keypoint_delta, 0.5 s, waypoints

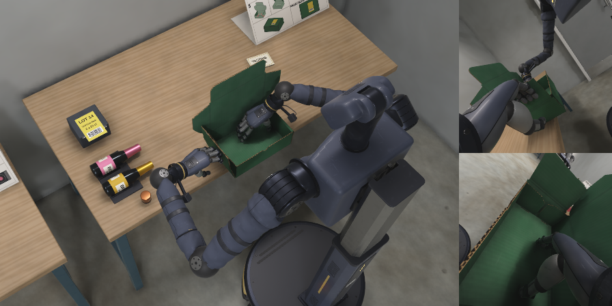R 161 1707 1119, -3 100 -1, -90 -3 -44, 96, tips 15 -11 123, 21 106 124, 4 106 125, -13 107 121, -28 103 103. L -1 1609 911, 45 83 33, -66 56 -50, 47, tips 16 -21 124, 21 -81 126, 4 -84 125, -13 -85 121, -27 -87 109. Base. Camera 2502, 3 86 52, 100 -4 0

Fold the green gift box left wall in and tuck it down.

R500507500496499497512503505t499503500i500500500m500496501r500500500l500500500 L504495511503502503514483510t499510501i500498500m500499500r500501500l500500500 B500500500
